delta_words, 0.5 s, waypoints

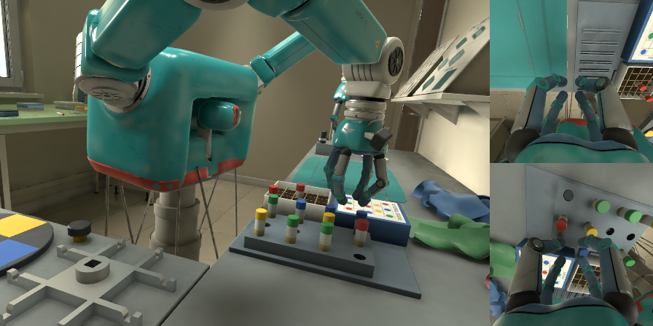R 189 149 482, 0 100 0, -66 0 75, 30, tips 0 -22 123, 22 0 123, 0 22 122, -22 0 123. L 273 73 811, -2 100 0, 47 1 -88, 21, tips 0 17 123, 17 0 123, 0 -17 123, -17 0 123. Base. Camera 250, 2 22 98, 100 -8 0

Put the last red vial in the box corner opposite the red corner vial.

R right 13 down 13 near 33 tipaway 0 close 1t500500500i499500500m500499500r500500500 L open 1t500500500i500500500m500500500r500500500 B500500500
